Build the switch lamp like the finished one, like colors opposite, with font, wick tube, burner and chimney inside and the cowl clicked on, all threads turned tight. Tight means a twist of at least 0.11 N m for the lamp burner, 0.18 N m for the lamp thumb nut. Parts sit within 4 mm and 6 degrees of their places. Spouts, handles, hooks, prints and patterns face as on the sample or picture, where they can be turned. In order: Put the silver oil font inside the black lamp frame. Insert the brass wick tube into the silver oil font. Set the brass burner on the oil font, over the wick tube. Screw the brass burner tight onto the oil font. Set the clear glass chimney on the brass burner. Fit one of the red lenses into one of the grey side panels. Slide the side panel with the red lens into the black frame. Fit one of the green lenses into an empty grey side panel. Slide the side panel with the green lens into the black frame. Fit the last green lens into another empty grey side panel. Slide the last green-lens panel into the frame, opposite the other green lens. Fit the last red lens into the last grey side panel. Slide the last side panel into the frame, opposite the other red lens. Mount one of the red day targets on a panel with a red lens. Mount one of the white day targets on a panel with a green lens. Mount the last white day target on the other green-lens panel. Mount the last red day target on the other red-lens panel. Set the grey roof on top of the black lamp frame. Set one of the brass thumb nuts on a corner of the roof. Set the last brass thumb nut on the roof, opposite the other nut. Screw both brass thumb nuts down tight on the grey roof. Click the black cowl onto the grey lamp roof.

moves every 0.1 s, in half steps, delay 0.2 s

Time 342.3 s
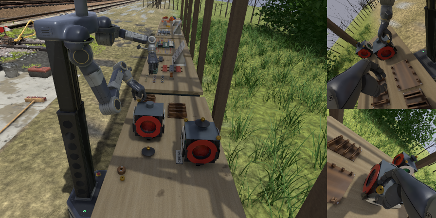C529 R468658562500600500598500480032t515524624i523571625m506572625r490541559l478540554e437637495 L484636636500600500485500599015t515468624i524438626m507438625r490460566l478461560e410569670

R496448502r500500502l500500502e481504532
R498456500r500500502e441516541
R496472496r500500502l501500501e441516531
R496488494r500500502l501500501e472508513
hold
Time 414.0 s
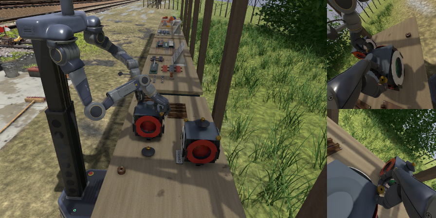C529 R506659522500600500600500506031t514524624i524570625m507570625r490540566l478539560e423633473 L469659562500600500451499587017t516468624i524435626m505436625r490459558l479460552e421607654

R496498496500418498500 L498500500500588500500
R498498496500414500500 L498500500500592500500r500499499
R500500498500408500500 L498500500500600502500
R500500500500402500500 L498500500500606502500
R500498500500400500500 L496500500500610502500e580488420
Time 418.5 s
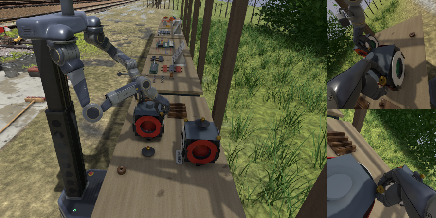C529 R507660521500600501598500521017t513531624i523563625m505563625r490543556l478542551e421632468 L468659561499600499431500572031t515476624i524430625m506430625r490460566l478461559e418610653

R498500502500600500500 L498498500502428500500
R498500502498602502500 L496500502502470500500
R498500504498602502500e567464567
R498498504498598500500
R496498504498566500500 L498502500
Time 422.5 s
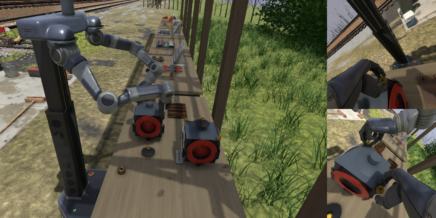C529 R507660521500600500487500599031t515524624i524570625m506570625r490540566l479539560e442614462 L469659561500600500596500529017t515469624i524436625m506437625r490457556l478458551e457591631

R498496504500438498500 L496500502500568500500
R496498500500476500500 L496498502502526498500
R494498498
L496500502
Rt500502500i500497500m500496500 Lt500484495i499508498m500507498
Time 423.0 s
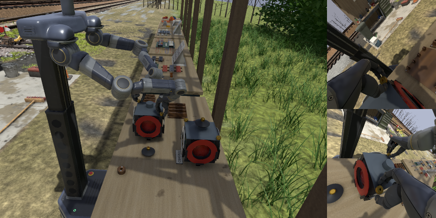C529 R507659521500600501436499577031t515524624i524570625m506570625r490540566l479539560e456601476 L469659561500600500595500468017t516469624i524436625m506437625r490457556l478458551e465586615

Rt500511500i500489500m500489500 Lt500494498i499503499m500503499
Rt501504500i500498500m500498499 L496498502t500501500i500499500m500499500
Rt500500501i500499500m500498500 Lt500502500i500498500m500498500
Rt501504499i499497499m500496499 Lt500502500i500497500m500497500
Rt501514496i499491498m499491497r500500498l500500498 Lt500503500i500496500m500496500
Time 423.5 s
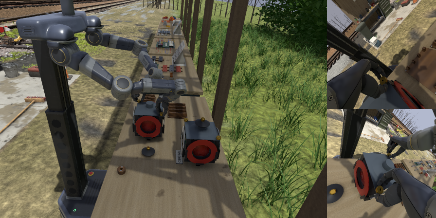C529 R507659521500600501436499577022t515528624i524565625m506565625r490540566l479539560e456601476 L469659561500600500595500468020t516471624i524435625m506436625r490457556l478458551e465586615

Rt502522493i499488497m499488496r500500497l501500497 Li500498500
Rt502523493i499489497
Rt502522493m500490496r500500497l501501497 L498500502498496500500t500502500i500499500m500499500r500502504l500500503
Rr500500497 L496500502498460500500m500499500r500501503l500501503e489506530
R496498500500506500500l500500498 L496500502500416500500t499502500r500502507l501502506
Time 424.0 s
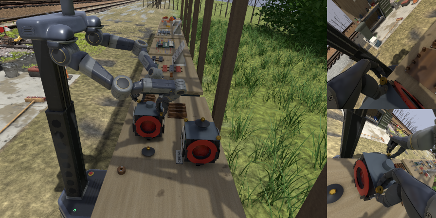C529 R507659521500600501436500577018t514529624i524563625m506561625r490540563l479539557e456601476 L469659561500600500595500469027t516474624i524432625m506432625r490457556l478458551e465586615

R496500500500538500500t503520494i498490497r500500497l500500498 L498498502500396500500i500499500m500499500e460524579
R494500500500576500500t503518494i498491497m500492497l500500498e449550433 L498498502500392500500r500500504l500500503
R494500498500594500500t503516495m500494498r500501497l500501498 L496498500500390500500r500500502l500500502
R492500498500598500500t503519494i498491497m500493497l500501498 L496498500500392500500r500500502e428522587
R494500500500600500500t504521493i498490497m500491496 L496498502500392500500
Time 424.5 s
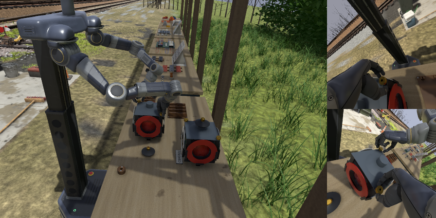C529 R507660521500600500469500595018t514529624i524562625m506561625r490540559l479540553e451606468 L469659562500600500588500548031t515476624i524430625m506430625r490459564l478460557e457591631

R496500500500600500500t505522493m499489495r499501499l500501499 L496498502500392500500r500500502l500500501e425510571
R496500500500594500500l500501499 L496500500500398500500
R494500500500588500500r500501499 L496500500500406500500
R494500500500584500500 L496498498500410500500e439522529
R496500502500580500500 L496498498500414500500l501501500e438544515
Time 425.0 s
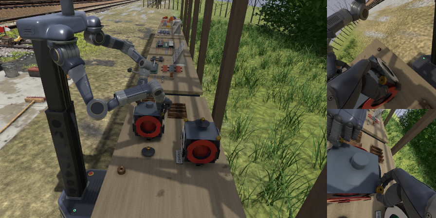C529 R507660521500600500554500584017t513530624i524562625m505563625r490542557l478542551e431622459 L469659562500600501508499600031t515476624i524430625m506430625r490459566l478460559e437594652

R496500502500578500500t506520493i498489496r499501499 L496498498500416500500
R494500502500578500500 L496500498500414500500e432588477
R494500502500580500500 L498500498500410498500
R494500502500586500500 L500498500502404498500
R494502502498594502500e537496547 L500498500502396500500
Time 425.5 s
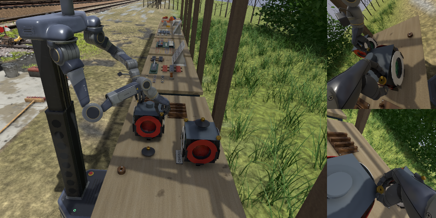C529 R507660521500600501597500525017t515531624i524563625m505563625r490542556l478542551e422631466 L468659561499600499433500575031t515476624i524430625m506430625r490459566l479461559e420608653

R496502504498598502500 L498500502502416500500
R496500504500600500500 L496500502502458500500
R496500504500600500500 L498502502
R498500504498600502500t502519493i497487495r500501500e563462571
R496500504498578502500
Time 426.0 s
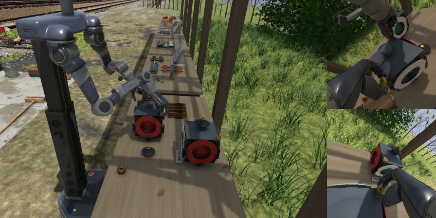C529 R507660521501600502580500441017t516531624i524563625m505563625r489543556l478542551e430630479 L468659561500600499402500518031t515476624i524430625m506430625r490459566l479461559e407630634

R496500504500538502500
R494500502500510502500
hold
hold
R496498500500500500500
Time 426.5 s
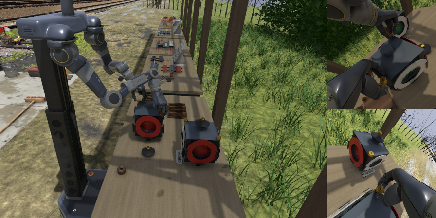C529 R507660521501600501546500411017t515531624i523563625m505563625r490543556l478542551e439624490 L469659561500600500402500519031t515476624i524430625m506430625r490459566l479461559e408630634

hold
hold
Rt501519493i499487496
R498498500500500500500
hold
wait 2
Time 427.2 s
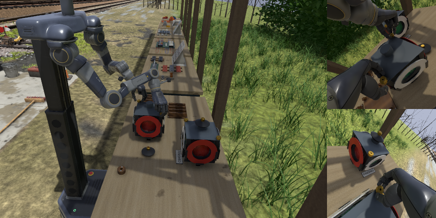C529 R507660521501600501546500411017t515530624i524562625m505562625r490543556l478542551e439624490 L468659561500600500402500519031t515476624i524430625m506430625r490459566l479461559e408630634

R496498500t501514496i498492497m500492497 Lt500496500i500504500m500504500
R496498502t500504499i499498499m500498499 Lt500489500i500511500m500511500
R496498504t500499500i500501500m500501500 Lt501495500i499502500m500502500r500500499
Rt500498500i500502500m500502500 Lt500499500i500499500m501500500
Rt500496500i500503500m500502500 Lt501495499i499504499m500503499
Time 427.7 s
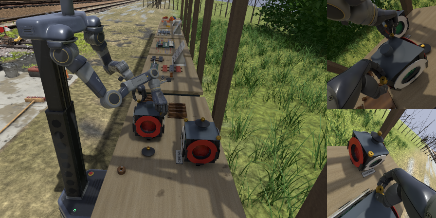C529 R507660521501600501546500411019t515530624i524564625m505563625r490543556l478542551e439624490 L469659561500600500402500519020t515471624i524435626m506436626r490459566l479461559e408630634

R496500502t500495500i500504500m500504500 Lt501486496i499509498m500509497r500500497l500499498
Ri500504500m501505499r500500503l500500503 Lt502479493i498513497m499512496l501500497
Ri499503500r500498506l501498505 Lr500500497l501500497
R498498498500490500500m501502500r501496505l500499503 Lt502480493i498512497m500511496r500500497l501500498
R498498496500454500500r500498505l501498505 Lt502480493i498512496r500500497l500500498
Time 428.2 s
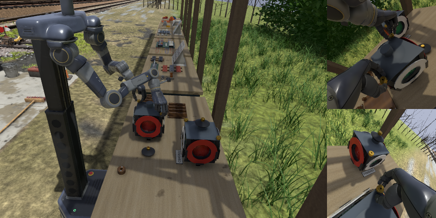C529 R507660522501600501546500411030t515525624i524569625m506569625r490543558l478542553e439624491 L468659561500600500402500519018t515469624i524435625m506436625r490460563l479461557e408630634

R496498496500418500500t500499501r500501503 L496498500500510498500r500500497l500500498
R494500498500404500500r500501503e447528433 L496500500502550500500r500500497l500500498
R496498498500402498500r500500502l500500502 L496502500502588500500
R498498500500408498500 L496502502500598500500r500499497l500499498
R496500500500414500500r500499501 L496500502498594502500
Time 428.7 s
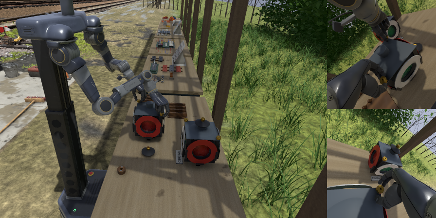C529 R506660521500600501588501453032t515523625i524570625m506571625r490541564l479539559e431629480 L469659561500600501410500543018t515469624i524436625m507436625r490460559l479461554e409626639

R496500498500420500500e475500457 L496500500498590502500
R498498498500424498500 L496500500500584502500e578402522
R498498496500426498500 L496500502500582500500r499499499l500499499
R496498496500424500500 L496500502500584500500
R498498498500422500500 L496500500498586500500
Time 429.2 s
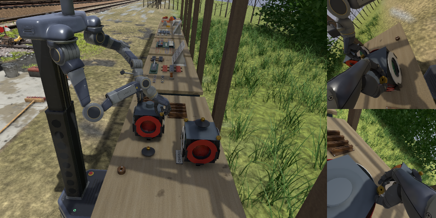C529 R506660521500600501596500528032t515523625i524570625m506571625r490540566l478539560e422631468 L469659562500600501471499596017t516468624i524435625m506436625r490459557l479460552e428597656

R498498500500416498500 L496500500498594502500
R498500500500406500500 L496500500500604502500
R498500498500402500500 L496500500500608500500e579490426
R498498500500400500500 L496500500500610500500
R498496502500400500500 L496500500500610500500e574478409
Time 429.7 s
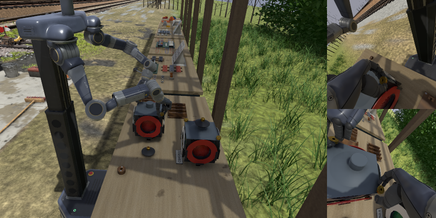C529 R507660521500600500547500588032t515523625i524570625m506571625r490540566l478539560e429623459 L469659562500600500555500583017t515468624i524436625m506436625r490458556l478459551e443594646

R496498502502400500500i500499500 L496500502500610500500
R498498502502400498500 L496500502502610500500e556472405
R498496504500400498500 L496500502502608498500
R496496504500422500500 L496500502500584500500
R496496504500462500500 L496498502500540500500
